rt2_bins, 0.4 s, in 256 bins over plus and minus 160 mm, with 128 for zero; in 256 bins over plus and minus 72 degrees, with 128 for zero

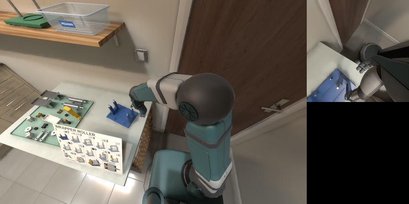R 363 387 195, 19 64 -74, -15 -73 -67, 70, tips 15 4 125, 21 89 125, 4 89 125. Base. Camera 12 189 803, 59 13 -80, 21 -98 0

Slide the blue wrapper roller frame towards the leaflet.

0 164 147 104 128 128 125 69 128 128 128 128 128 128 128 128 128 128 128 128
